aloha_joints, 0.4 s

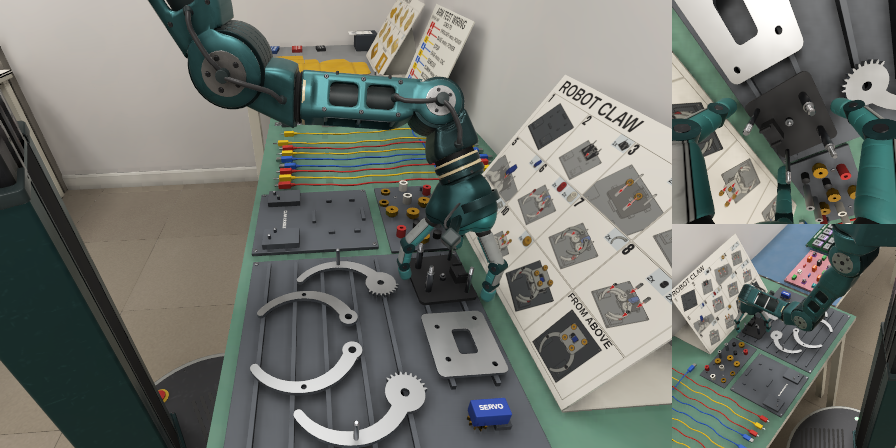R joints 34 16 68 -35 -62 -118, 406 -289 33, 0 0 -100, -7 100 0, 120, tips 0 -69 152, 59 34 153, -59 34 153. Torso joints 811. Base. Camera 17 -581 446, 43 69 -58, 84 -54 -2
[0.597, 0.287, 1.194, -0.606, -1.089, -2.056, 0.81, 0.000, -0.069, 0.152, 0.059, 0.034, 0.153, -0.059, 0.034, 0.153, 0.811, 0.000, 0.000, 0.000]

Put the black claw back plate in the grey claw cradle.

[0.599, 0.287, 1.180, -0.610, -1.076, -2.047, 0.81, 0.000, -0.069, 0.152, 0.059, 0.034, 0.153, -0.059, 0.034, 0.153, 0.811, 0.000, 0.000, 0.000]
